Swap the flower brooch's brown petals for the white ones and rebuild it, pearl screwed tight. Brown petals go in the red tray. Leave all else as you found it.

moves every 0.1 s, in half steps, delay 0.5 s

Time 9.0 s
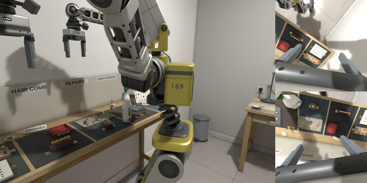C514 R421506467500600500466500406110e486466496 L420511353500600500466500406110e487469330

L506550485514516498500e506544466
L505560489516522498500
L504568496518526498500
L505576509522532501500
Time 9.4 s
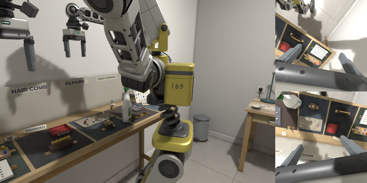C514 R421506468500600500466500406110e486466496 L420514351501600503463503407110e487472328

L503582525522538501500e486582466
L501586544524546501500e471590472
L499586564524552503500e462592481
L498580582523558507500e453590492
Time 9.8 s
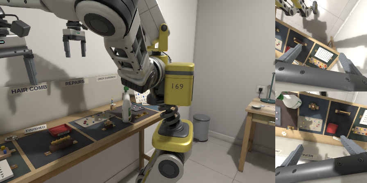C514 R421506468500600500466500406110e486466496 L421525348503599515451514414110e488481321

L502572601525564511500e443584503
L504562617525570513500
Re500500500 L509550628522574517500e424570529
L517540633520578520500e419558541
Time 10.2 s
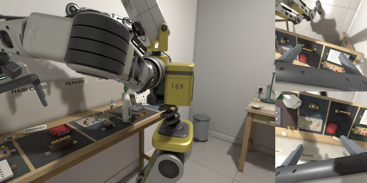C514 R421506467500600500466500406110e486466496 L422544355510595530427527437110e484498314

L526524636517582524500e413540554
L535518631515584526500e416528561
L540510623513584530500e417512571
L545506612508582531500e423496574
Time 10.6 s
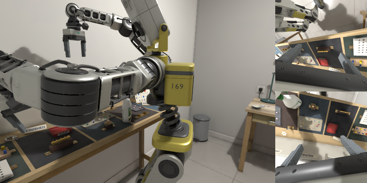C514 R421506467500600500466500406110e486466496 L422559378520590539405528485110e472517314

L549504596504580531500e428480578
L551504580502578530500e438468579
L549504566499574530500e447462574
Re500494502 L544504551497570528500e459460572
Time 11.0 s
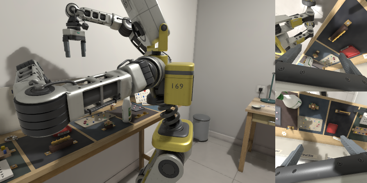C514 R421506468500600500466500406110e486466496 L430564410527590534416505554110e449528329

L540508539495564526500e468458567
L533508528493556523500e476454564
L526508517491550521500e484456554
L519508510492542519500e489462543
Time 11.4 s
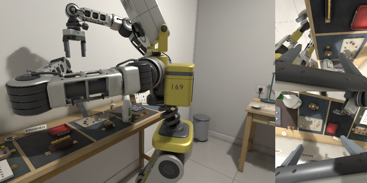C514 R421506468500600500466500406110e486467496 L439565427523595521455491589110e438524342

L515508506492534515500e493468539
L512506503493526511500e496472532
L506502503495518507500e498480518
L502502500497510506500
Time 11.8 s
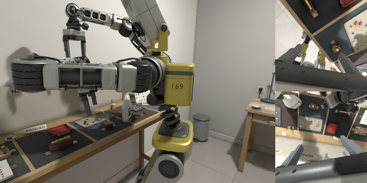C514 R421506468500600500466500406110e486466496 L447567435511599508502492600110e430514357

L502502500500504502500
hold
hold
R503512512500500500460
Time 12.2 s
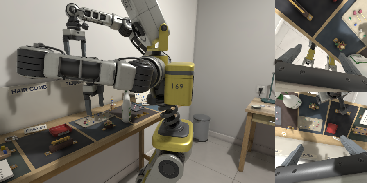C514 R421506468500600500466500406110e486466496 L450568436501600500528499596110e428506367

R503526529500502500460 L500502502500500500460
R505542547500504502472 L505510513500506500460
R507554561500504502500 L509520527500512500460
R510564572500504502500 L515532544500520500470
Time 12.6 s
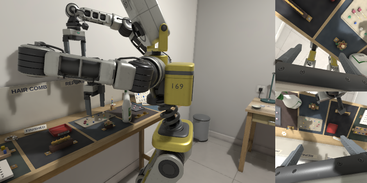C514 R421506468500600500466500406110e486466496 L450568436500600500530500595110e428506368

R509568576502506500500e514518572 L521542559500526500500
R509570576502506500500 L524552569500530500500
R509570576500506502500e514532572 L526556573500532500500
R511568578500506502500e516534568 L524550567500530500500
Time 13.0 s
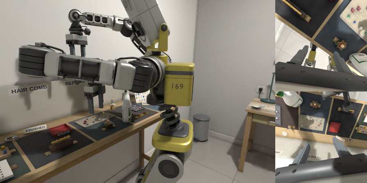C514 R422513475499600500465500406067e488466502 L451570438500600500533500594064e428506369

R511568578502504502500e514540566 L520544557502526500500
R509568576502504502500e515542564 L514534538502520500500
R511568576502506502500e517542558 L508524521500512500500
R515568576502506502500e522546557 L503512508
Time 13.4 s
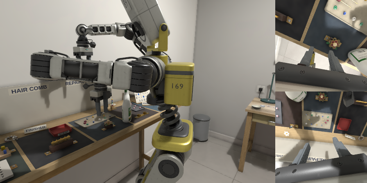C514 R424530493498600501460500408067e492471521 L456581453500600500554500584044e426513389

R521566575502506502500e526548555 L500504502502502500500
R527564576e533552558
R534562574500506502500e538548553 L500498500500500500500
R538562575500506502500e545548549 L502500500
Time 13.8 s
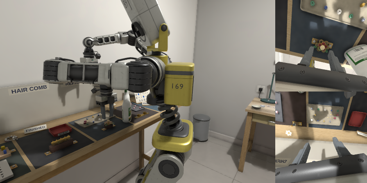C514 R427545510497600501457500410067e495480535 L459589462500600499566500575044e427518399

R542562573502506500500e549552546
R542560573502506500500
R542560573502504502500e548548534
R542560573502504502500e551546530
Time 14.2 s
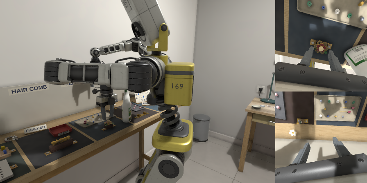C514 R431557524496600502454500411067e500488544 L459589462500600500566500575044e427518399

R542560573502506502500
R540560571502506502500
R540564567502506500500e540546517
R530568552500506500500e525542511
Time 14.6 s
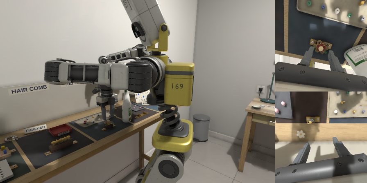C514 R440571541495600503450500413067e510498554 L459589462500600500566500575044e427518400

R518568534e507530505
R508554515502502502500e496518502
R503536506
R500518500
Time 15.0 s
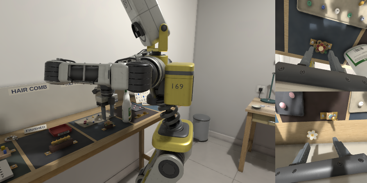C514 R449584556493600504447500415067e520507560 L459589462500600500566500575044e427518400

R498506500500502500500
R500500500
hold
hold
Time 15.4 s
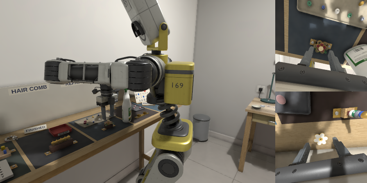C514 R453597563493600505445500417067e523514561 L459589462500600500566500575044e427518400

hold
L498502500500546500500
L498502500500592500500
L500504500500608500500
L500504500500610500500e502494504
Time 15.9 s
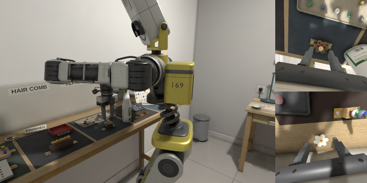C514 R453599563493600505444500417067e523515561 L459589462500600500566500575044e427518400

L500504500500610500500
L500504500500602500500
L500504500500564500500
L500502500500524500500
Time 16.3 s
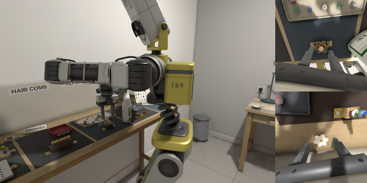C514 R453598563493600505444500417067e523515561 L459590462500600500592500540044e427518400

hold
hold
L500508500500498500480
L500516500
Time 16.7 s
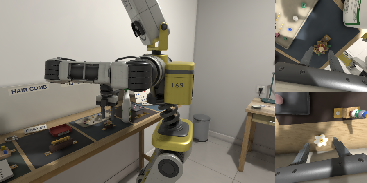C514 R453598563493600505444500417067e523515561 L459591462500600500594500466044e427517400

L500518500
L500516500502498500500
L500510500
hold
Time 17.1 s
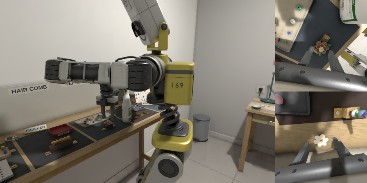C514 R453598563493600505444500417067e523515561 L459591462500600500593500462042e427517400

hold
L500500500500500500476
hold
hold
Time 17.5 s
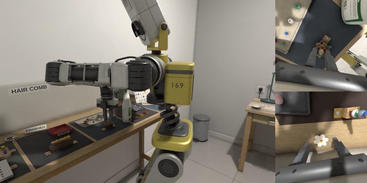C514 R453598563493600505444500417067e523515561 L459595462500600500593500463024e427519401

hold
hold
hold
L500500500500454500500e500500500
L500500500500408500500
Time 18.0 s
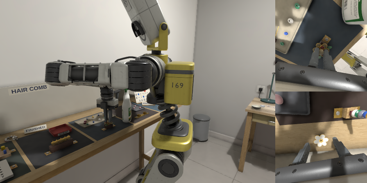C514 R453598563493600505444500417067e523515561 L459595462500600500593500463014e427520400

L500500500500390498500
L500500500500388498500e500508498
L500500500498388500500
L500500500498388500500
L500500500500388500500
L500500500500388500500e498504496
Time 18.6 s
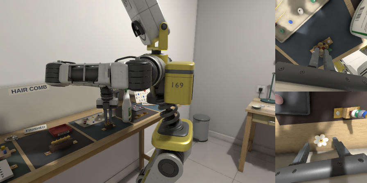C514 R453598563493600505444500417067e523515561 L459595462500600500600500506014e427520400

L500500500500388500500
L500500500500388500500
L500500500500388500500
L500500500500388500500
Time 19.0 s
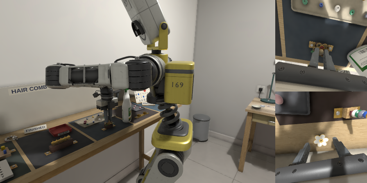C514 R453599563493600505444500417067e523515561 L459595462500600500562500578014e427522400

L500500500500386500500
L500500500500386500500e500512496
L500500500500388500500
L500500500500388498500
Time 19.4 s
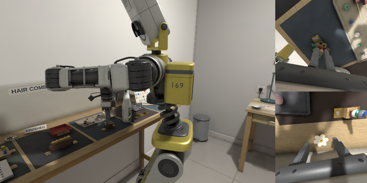C514 R453598563493600505444500417067e523515561 L459595462500600500484500599014e427524399

L500500500500388498500e500510496
L500500500500388500500
L500500500500388500500
L500500500500388500500
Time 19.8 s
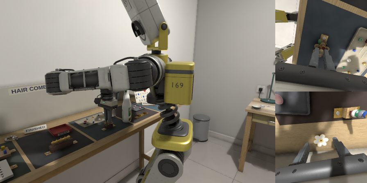C514 R453598563493600505444500417067e523515561 L459595462500600500416500554014e427528398

L500500500500388500500
L500500500500388500500e502514498
L500500500500388500500
L500500500500388498500
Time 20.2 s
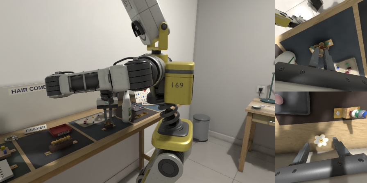C514 R453599563493600505444500417067e523515561 L459595462500600500404500474014e428530398

L500500500500388498500
L500500500500388500500e506518501
L500500500500388500500
L500500500500394500500
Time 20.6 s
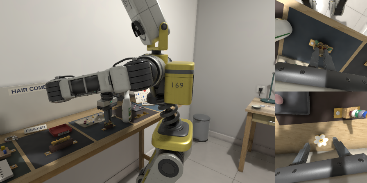C514 R453598563493600505444500417067e523515561 L459595462500600500455500411014e428534397

L500500500500422500500
L500500500500454500510
L500500500500480500507
hold
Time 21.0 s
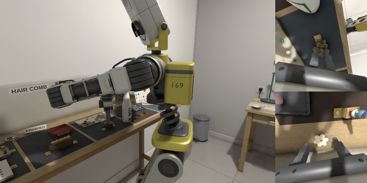C514 R453598563493600505444500417067e523515561 L459595462500600500536500407014e429539396

hold
hold
hold
L500500500500546500500e496484504
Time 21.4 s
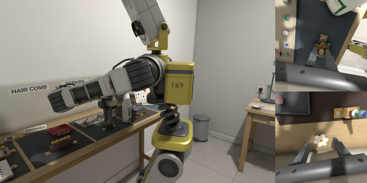C514 R453598563493600505444500417067e523515561 L459594462500600500576500436024e430543396

L500500500500592500500
L500500500500610500500
L500500500500612500500
L500498500500614500500e493472505
L500500500500612500500
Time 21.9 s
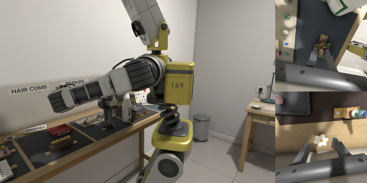C514 R453598563493600505444500417067e523515561 L459595462500600500574500433021e430543396

L500500500500612500500
L500500500500612500500
L500500500500612500500
L500500500500612500500e497478506
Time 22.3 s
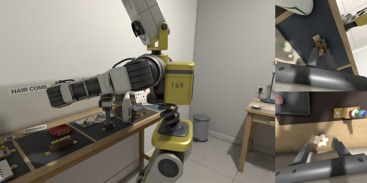C514 R453598563493600505444500417067e523515561 L459595462500600500502500400021e429538396

L500500500500612500500
L500500500500612500500
L500500500502612500500
L500500500502612500500
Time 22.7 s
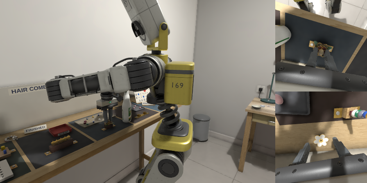C514 R453598563493600505444500417067e523515561 L459595462500600500420500439021e428533397

L498500500500612500500e498478504
L500500500500612502500
L500500500500612500500
L500500500500612500500
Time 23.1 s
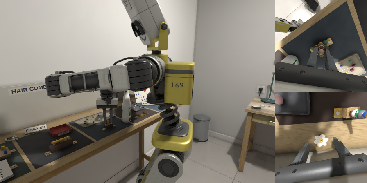C514 R453598563493600505444500417067e523515561 L459595462500600500402500519021e427529398

L500500500500612500500
L500500500500612500500
L500500500500612500500e500482504
L500500500502612500500
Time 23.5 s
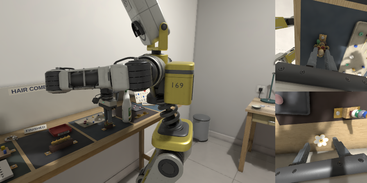C514 R453599563493600505444500417067e523515561 L459595462500600500439500579021e427526399

L500498500502614500500
L500500500500612502500
L500500500500612500500
L500500500500612500500
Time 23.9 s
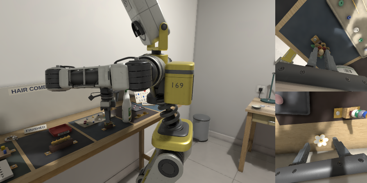C514 R453598563493600505444500417067e523515561 L459595462500600500518500598021e427524399

L500500500500612500500e501486506
L500500500500606500500
L498500500500578500500
L500500500500546500500
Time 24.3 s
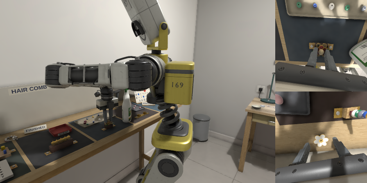C514 R453598563493600505444500417067e523515561 L459595462500600500585500552021e427522400

L500500500500520500500
hold
hold
L500500500500500500479
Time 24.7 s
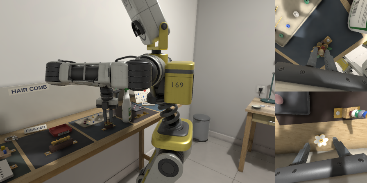C514 R453598563493600505444500417067e523515561 L459595462500600500597500476021e427519401

hold
hold
hold
hold
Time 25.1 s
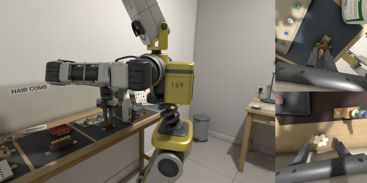C514 R453598563493600505444500417067e523515561 L459595462500600500593500463021e427519401

hold
L500500500500452500500
L500500500500406500500
L500500500500390500500e500502500
L500500500500388500500
L500500500500388500500
L500500500500388500500
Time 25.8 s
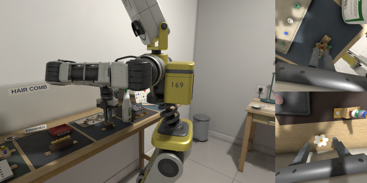C514 R453598563493600505444500417067e523515561 L459595462500600500593500463014e427519401

L500500500500388500500
L500500500500388500500
L500500500500388500500e500508498
L500500500500388500500
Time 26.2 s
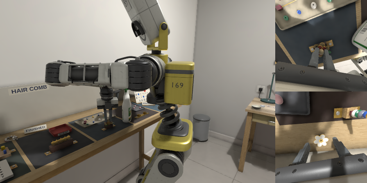C514 R453599563493600505444500417067e523515561 L459595462500600500593500537014e427520400

L500500500500388500500
L500500500500388500500
L500500500500388500500e500508498
L500500500500388500500
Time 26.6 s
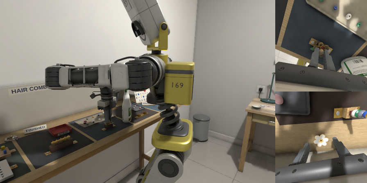C514 R453598563493600505444500417067e523515561 L459595462500600500535500594014e427523399

L500500500500388498500
L500500500500388498500
L500500500500388500500e502512500
L500500500498388500500
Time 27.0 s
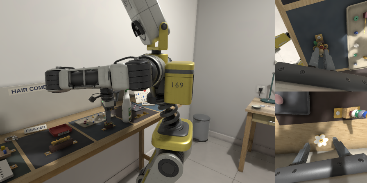C514 R453598563493600505444500417067e523515561 L459594462500600500454500589014e427526399

L500500500500388500500
L500500500500386500500
L500500500500386498500e501512494
L500500500500388498500
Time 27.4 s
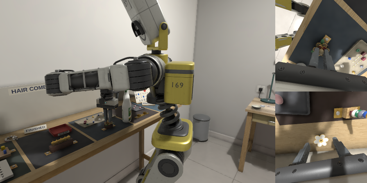C514 R453598563493600505444500417067e523515561 L459594462500600501403500526014e427529398

L500500500500388500500
L500500500500388500500
L500500500500388500500
L500500500500388500500e504516498
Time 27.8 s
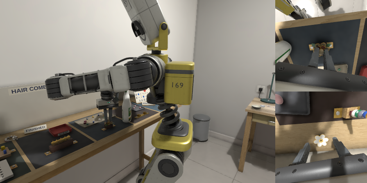C514 R453598563493600505444500417067e523515561 L459594462500600500416500445014e428533397

L500500500500388500500
L500500500500394500500
L500500500500422500500
L500500500500456500510
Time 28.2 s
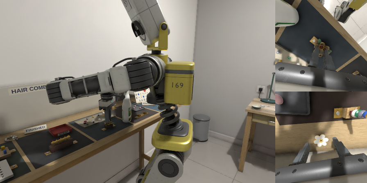C514 R453598563493600505444500417067e523515561 L459594462500600500485500401014e429536397

L500500500500480500507
hold
hold
hold
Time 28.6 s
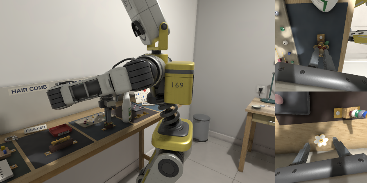C514 R453598563493600505444500417067e523515561 L459594462500600500562500421014e430541396

hold
L500500500500548500500
L500500500500594500500e494478503
L500500500500610500500
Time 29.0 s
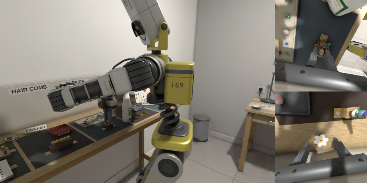C514 R453598563493600505444500417067e523515561 L459594462500600500577500436021e430542396

L502500500500612500500
L502500500500612500500e494474503
L500500500500612500500
L498500500500612500500
L500500500500612500500
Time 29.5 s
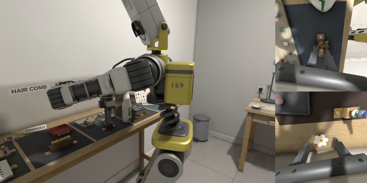C514 R453599563493600505444500417067e523515561 L459594462500600500542500409021e430540396

L500500500500612500500
L500498500500612500500e497478506
L500500500500612500500
L500500500500612500500
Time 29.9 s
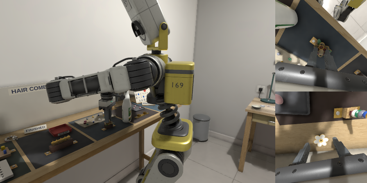C514 R453598563493600505444500417067e523515561 L459594462500600500461500408021e428535397

L500500500500612500500
L500500500500612500500
L500500500500612500500e498478504
L500500500500612500500
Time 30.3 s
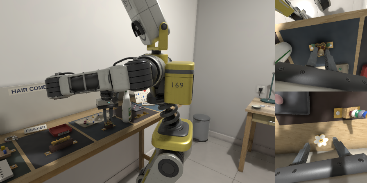C514 R453598563493600505444500417067e523515561 L459594462500600500406500467021e428531398

L500500500502612500500
L500500500502612500500
L500500500500612500500
L500500500500612502500
